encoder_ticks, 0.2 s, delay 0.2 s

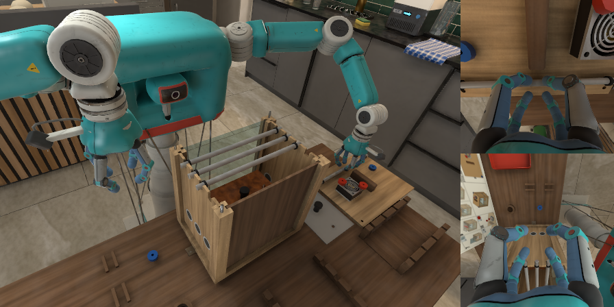R joints 97 60 -62 106 109 -103 -67, 421 -196 317, 0 -1 -100, -73 69 -1, 43, tips 0 -28 123, 28 0 123, 0 28 123, -28 0 123. L joints 76 84 -108 84 -70 52 -37, 430 544 14, 0 -4 -100, 74 -67 3, 26, tips 0 20 122, 20 0 122, 0 -20 122, -20 0 122. Torso joints 377. Base. Camera 769 -221 650, -61 43 -66, 52 85 7
3153,2730,1343,3250,3288,875,1291,43,0,-28,123,28,0,123,0,28,123,-28,0,123,2915,3006,818,2999,1254,2635,1628,26,0,20,122,20,0,122,0,-20,122,-20,0,122,377,0,0,2048

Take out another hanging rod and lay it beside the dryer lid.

3153,2730,1343,3250,3288,875,1291,43,0,-28,123,27,0,123,0,27,123,-28,0,123,3020,3069,847,3111,1210,2744,1725,31,0,22,123,22,0,123,0,-22,123,-22,0,123,377,0,0,2048
